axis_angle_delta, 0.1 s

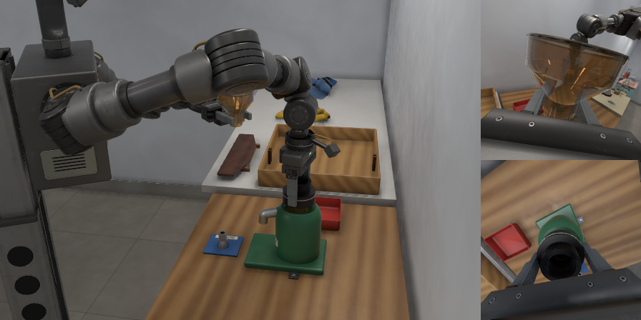R 557 -303 965, 0 0 -100, -66 -75 0, 77. L 505 23 1050, 34 -94 0, -94 -34 0, 50. Base. Camera 134 -1313 1553, 24 88 -42, 96 -28 -2

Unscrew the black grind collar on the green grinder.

right position: 0.0 0.0 0.0; gripper: 8.8
left position: 0.0 0.0 0.0; gripper: 4.0
base: 0.0 0.0 0.0
